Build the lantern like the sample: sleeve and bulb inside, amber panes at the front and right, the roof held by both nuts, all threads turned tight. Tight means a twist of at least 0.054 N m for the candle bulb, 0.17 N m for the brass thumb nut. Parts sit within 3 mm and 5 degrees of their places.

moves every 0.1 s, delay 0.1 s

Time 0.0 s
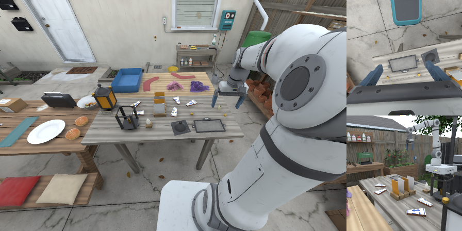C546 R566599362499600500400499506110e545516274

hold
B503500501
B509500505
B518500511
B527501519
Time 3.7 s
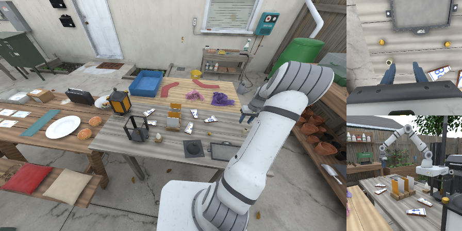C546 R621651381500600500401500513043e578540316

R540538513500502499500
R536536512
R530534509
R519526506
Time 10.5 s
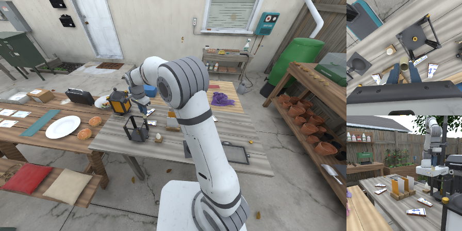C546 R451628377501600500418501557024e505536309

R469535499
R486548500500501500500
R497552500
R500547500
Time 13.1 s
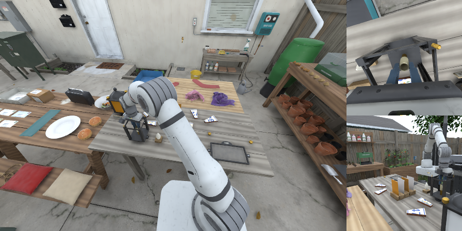C546 R436662376500600499404500527024e489552319

R500504500
R500506500
R500506500
R500506500
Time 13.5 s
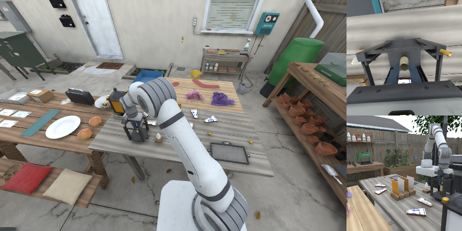C546 R436663376500600499401500514024e489553320

R500506500
R500506500
R500505500
R500505499
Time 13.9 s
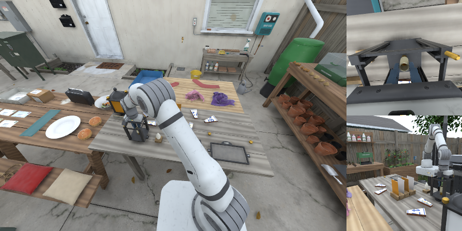C546 R436666376500600499401500515024e488554320

R500505499
R500504500
hold
hold
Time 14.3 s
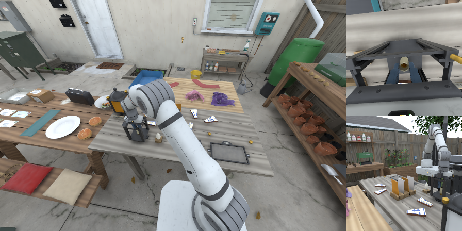C546 R436668375500600499401500515024e488555321

hold
R500499500500499500512
hold
R500500500500500500500
hold
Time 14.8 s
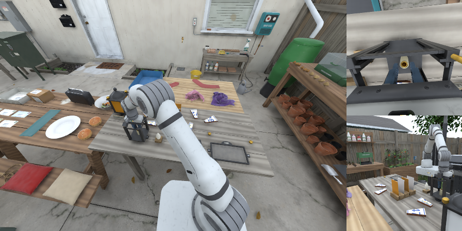C546 R436668376500600499401500514034e488555321

hold
hold
R500497499
R500492499
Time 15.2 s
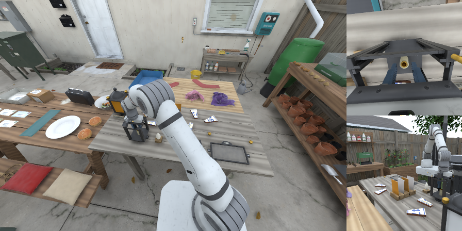C546 R436668376500600499401500514036e488555321

R500483500
R500470500
R501458500
R503450499
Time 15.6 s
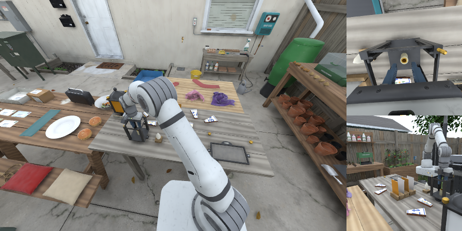C546 R436659375500600499401500514036e490552319

R510450498500499500514
R524457495500497500500
R538469493500496500500
R548484491500494500500
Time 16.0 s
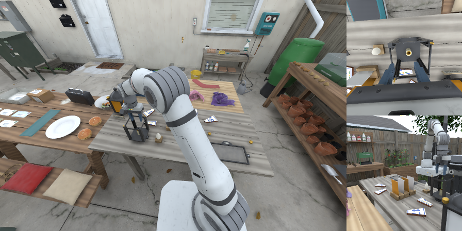C546 R443640374500600500401500511050e497542313

R551499490500493500500
R550513490500493499500
R544525491500494499500
R535537493500494499500
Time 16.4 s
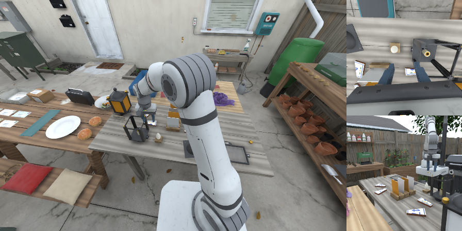C546 R461640371499600500400499503050e509533307

R526544495500495500500
R515545497500496500500
R508538498
R503527499
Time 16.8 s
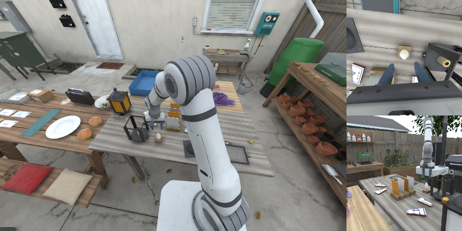C546 R473659369500600500400500495050e510535312

R501516499
hold
hold
hold
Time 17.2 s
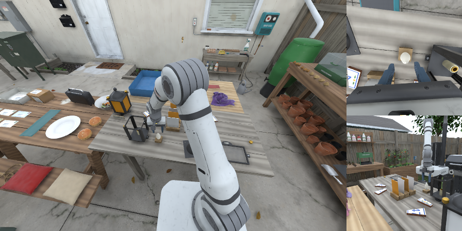C546 R474665369500600500400500495050e508538315

hold
R498504500
R497509499
R497517498
R499523499
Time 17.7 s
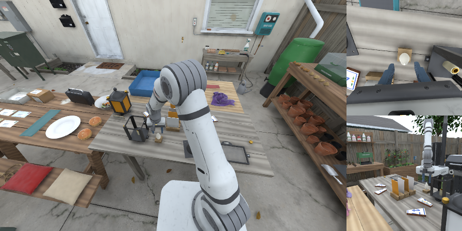C546 R473667369500600500400500495050e507539316

R500526499
R500524500
R500518500
R500511500
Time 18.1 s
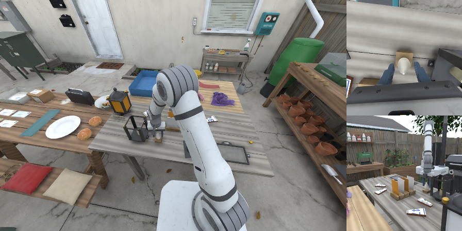C546 R473678368500600500400500495050e504544321

R500505500500500500500
hold
hold
R500500500500500500480
hold
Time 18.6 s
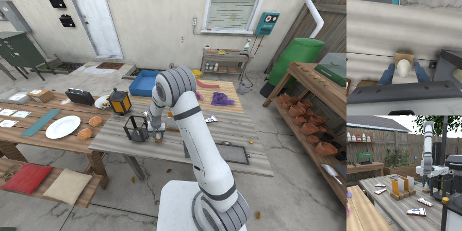C546 R473680368500600500400500495050e503546322

hold
hold
hold
hold
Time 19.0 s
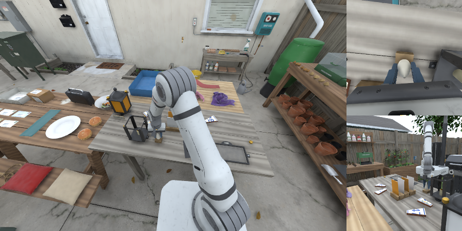C546 R473680369500600500400500495032e503546322

hold
R500499500500500500497
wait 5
R500494500
R500486500
R500472499
R500461499
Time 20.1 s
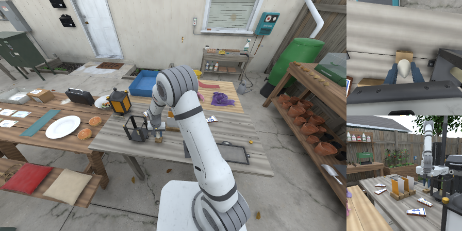C546 R473676369500600500400500495032e504544321

R500451500
R500447500
R499445501500499500500
R497446501499497500500
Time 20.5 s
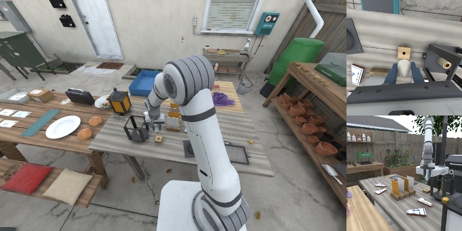C546 R472655368500600500400500495032e510535312

R490449502499491499500
R482454504500486499500
R475464506500483500500
R471474507500481500500
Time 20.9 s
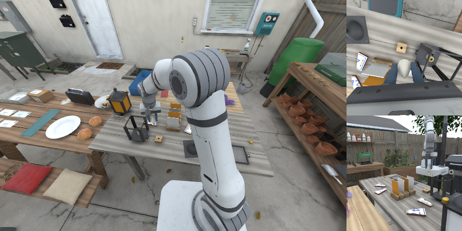C546 R467634370500600500402500480032e514529304

R467485508500481500500
R463493508500481500500
R460498508500481500500
R459502509500481501500
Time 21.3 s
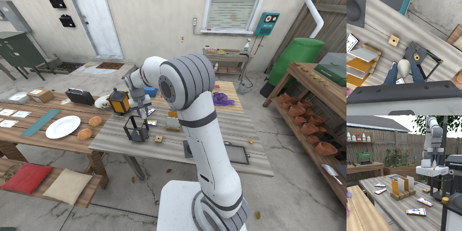C546 R453629372500600500411500454032e508532305

R461513509500482501500
R465527508500484501500
R477541506500489500500
R490549502
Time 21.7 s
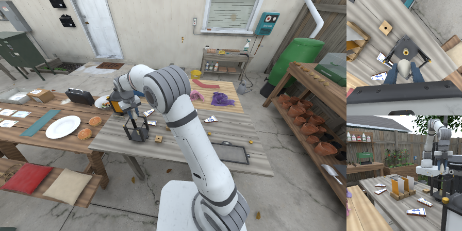C546 R437636376500600500425500433032e497541312

R498549500501499501500
R500544500
R500532500
R500520500500500500500
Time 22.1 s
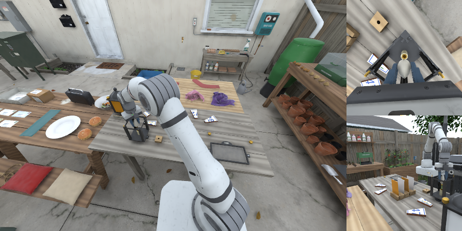C546 R436656376499600500427500432032e491549317

R500508500
hold
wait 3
R500500500
R501502499500500501500
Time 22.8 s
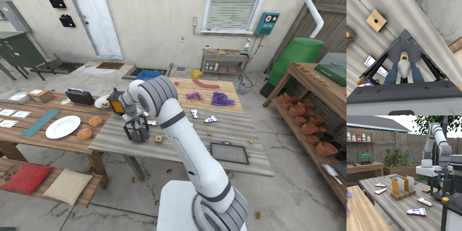C546 R436659376499600501427500432032e490551318

R501505499
R500505499500500501500
R500506499
R500506499
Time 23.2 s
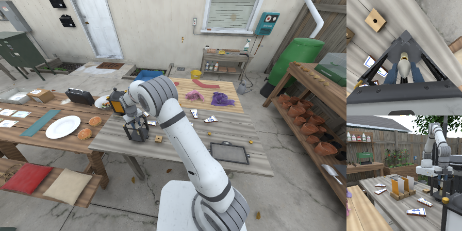C546 R436661376498600501427499432032e490551319

R500506500
R500505500
R500504500
R500500500
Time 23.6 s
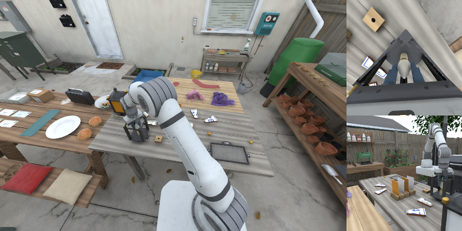C546 R436663376498600500427499432032e490552319

hold
hold
hold
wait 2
R501500500500523500500
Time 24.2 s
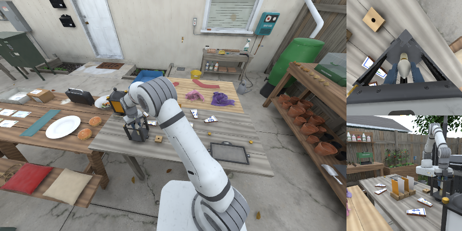C546 R436663376498600500427499432032e490552319

R501500500499546500500
R501500500499557500500
R501500500499557501500
R501500499500557501500
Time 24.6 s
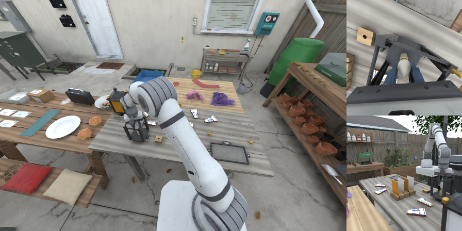C546 R436663376499600500403499478032e490552319

R501500499499557500500
R501500499499558500500
R501500499499558501500
R501500499499557501500
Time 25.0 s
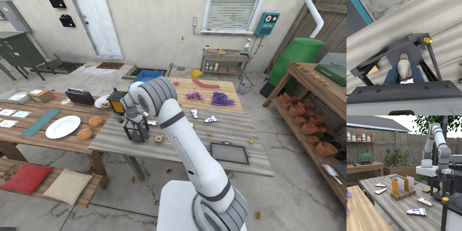C546 R436663376498600500418498557032e490552319

R501500499499555500500
R500500499500542500500
R500500499500528500500
R500500499499520500500
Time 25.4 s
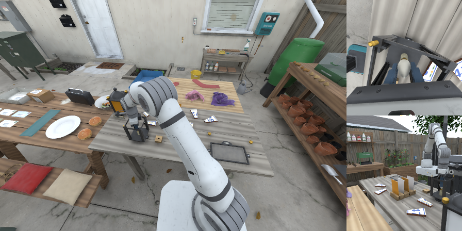C546 R436663376498600501479499598032e490552319

R500500499499519500500
R500500499500519500500
R500500499500521500500
R500500499499534501500
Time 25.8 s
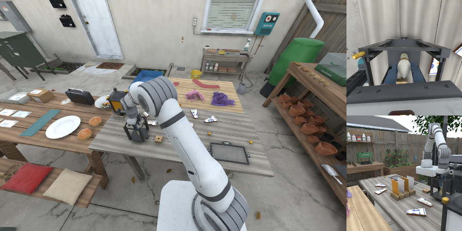C546 R436663375498600501508499600032e490552319

R500500499499545501507
R500500500499534500500
R499500500499512499500
R499500501499481499500
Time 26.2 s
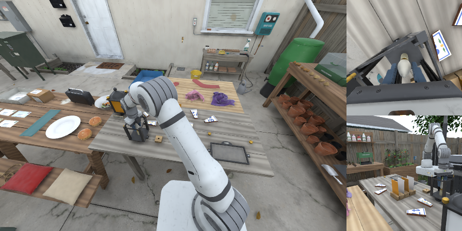C546 R436663375498600501555500584039e490552319

R500500500500457499500
R501500500500445500500
R500499500500443500500
R500499500500443500500
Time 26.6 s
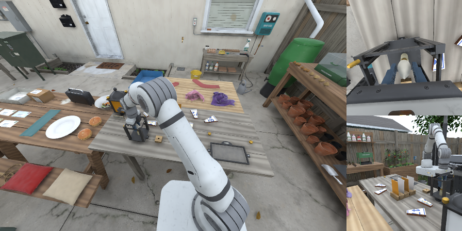C546 R436664375499600500510500600039e489552319

R500500500500443500500
R500500499500442500500
R500500500500442500500
R500500500500443500500
